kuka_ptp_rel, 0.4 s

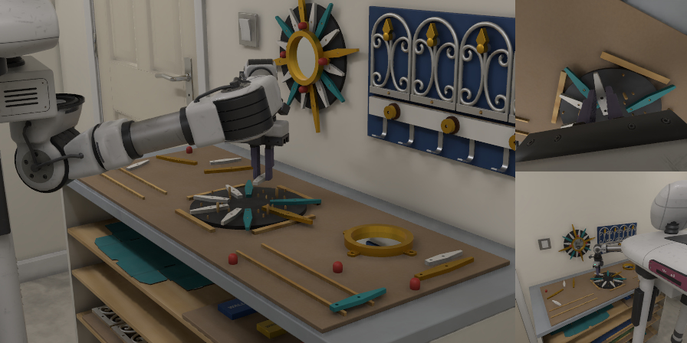R joints 40 104 -87 105 -76 89 22, 712 118 60, 0 0 -100, 68 -73 0, 18. Torso joints 574. Base. Camera 9 -1400 569, 40 87 -29, 91 -42 -3

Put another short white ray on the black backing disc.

PTP_REL {A1 0.03, A2 -0.27, A3 -0.39, A4 0.03, A5 -0.35, A6 -0.31, A7 -0.09}
GRIP(0.0)
